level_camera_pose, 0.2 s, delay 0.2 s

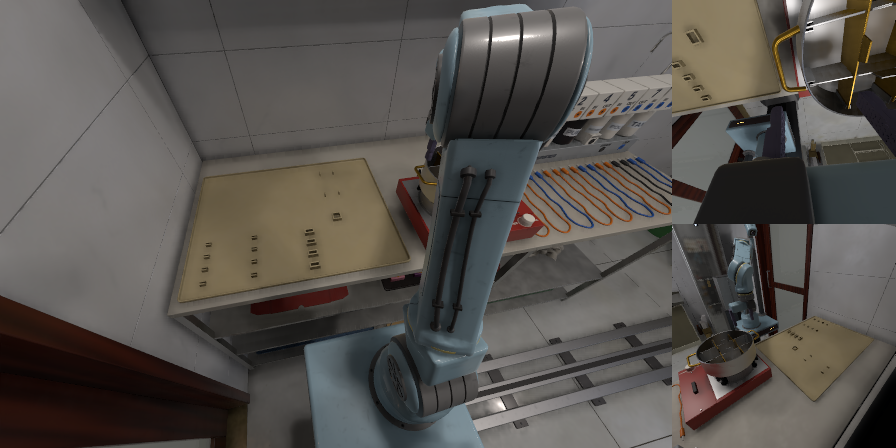R 238 367 526, -1 100 0, 98 1 19, 72. Base. Head -12 51. Camera 648, 0 77 64, 100 0 0
R559592382499600500598501519072 B500500500 E500500

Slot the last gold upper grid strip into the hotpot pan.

R535591374499600500598501519072
